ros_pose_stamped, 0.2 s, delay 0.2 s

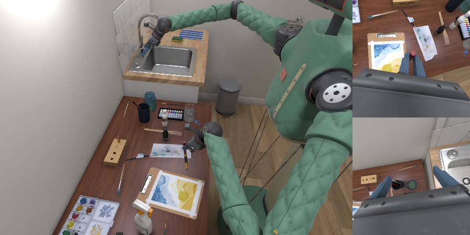R 810 -580 436, 61 -5 -79, -9 -100 0, 109. L 562 57 245, 49 -31 -81, -54 -84 0, 12. Base. Camera 635 842 1130, -2 -75 -66, -100 1 2
right_pose: {position: {x: 0.8100, y: -0.5804, z: 0.4356}, orientation: {x: 0.945, y: -0.040, z: 0.325, w: 0.014}}
right_gripper: {position: 0.1087}
left_pose: {position: {x: 0.5618, y: 0.0569, z: 0.2454}, orientation: {x: 0.913, y: -0.269, z: 0.294, w: 0.086}}
left_gripper: {position: 0.0120}
base: {forward: 0.0000, left: 0.0000, turn_left: 0.000}

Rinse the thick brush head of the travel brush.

right_pose: {position: {x: 0.8093, y: -0.5800, z: 0.4361}, orientation: {x: 0.945, y: -0.040, z: 0.325, w: 0.014}}
left_pose: {position: {x: 0.5517, y: -0.0406, z: 0.2671}, orientation: {x: 0.900, y: -0.305, z: 0.295, w: 0.103}}
left_gripper: {position: 0.0002}
base: {forward: -0.0001, left: 0.0000, turn_left: 0.000}
